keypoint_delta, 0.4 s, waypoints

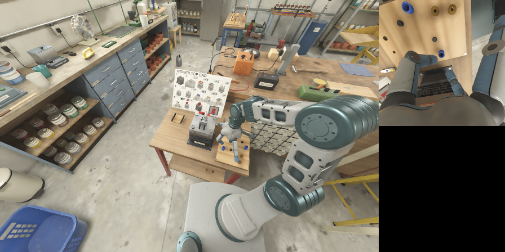R 218 646 375, 0 100 -1, -97 0 -23, 33, tips 0 -26 157, 124 0 138, 0 26 157, -124 0 138. Base. Camera 747, 0 80 60, 100 0 0

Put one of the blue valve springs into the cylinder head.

R500540499505500503496500501t500499500i500500500m500501500r501500501 B500500500
